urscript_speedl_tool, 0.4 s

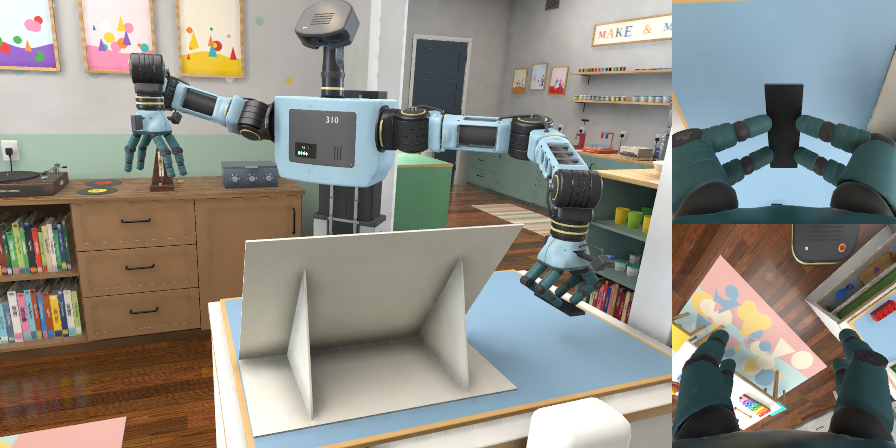R -418 187 1089, 0 100 0, 91 0 -41, 112, tips 19 -66 131, 19 66 131, -19 66 131, -19 -66 131. L 422 370 793, 1 100 -1, -96 1 -27, 20, tips 19 18 108, 19 -18 108, -19 -18 108, -19 18 108. Base. Camera 460, 1 27 96, 100 -3 0

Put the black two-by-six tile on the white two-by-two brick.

speedl(in_tool([0.000, 0.000, 0.000, 0.00, 0.00, 0.00]), a=5) # right
rq_move(0) # right
set_thumb([0.000, 0.000, 0.000]) # right
set_index([0.000, 0.000, 0.000]) # right
set_middle([0.000, 0.000, 0.000]) # right
set_ring([0.000, 0.000, 0.000]) # right
speedl(in_tool([-0.187, 0.181, -0.002, -0.02, 0.00, 0.18]), a=5) # left
rq_move(243) # left
set_thumb([0.000, 0.000, 0.000]) # left
set_index([0.000, 0.000, 0.000]) # left
set_middle([0.000, 0.000, 0.000]) # left
set_ring([0.000, 0.000, 0.000]) # left
set_base([0.000, 0.000, 0.000])
